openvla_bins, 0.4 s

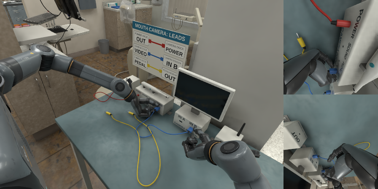R 190 148 601, -7 -49 87, -34 83 44, 10, tips 16 28 123, 25 66 125, 6 44 75, -13 40 66. L 70 73 832, 99 15 3, 14 -87 -48, 11, tips 17 -27 124, 25 -66 125, 6 -43 73, -13 -40 65. Base. Camera 586, 3 -81 -59

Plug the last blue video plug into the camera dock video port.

128 128 128 128 128 128 28 128 128 128 128 128 128 128 128 128 128 128 128 116 125 128 128 128 128 26 128 127 128 128 129 128 128 128 128 128 128 128 128 128 128
